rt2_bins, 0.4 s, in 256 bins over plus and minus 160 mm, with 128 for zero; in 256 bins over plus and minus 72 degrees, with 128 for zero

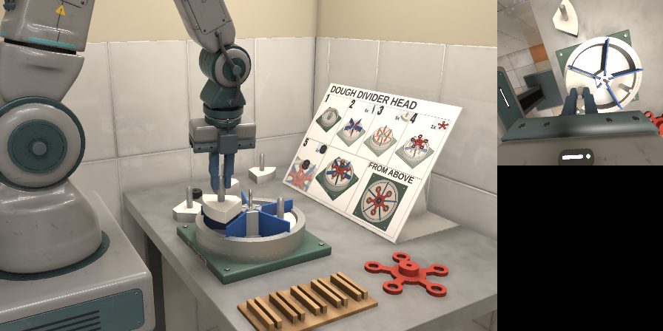R 374 109 965, 3 17 -98, 98 -18 0, 13. Base. Camera 23 -659 1257, 45 84 -30, 88 -47 0

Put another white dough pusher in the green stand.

0 130 128 114 128 128 128 255 128 128 128
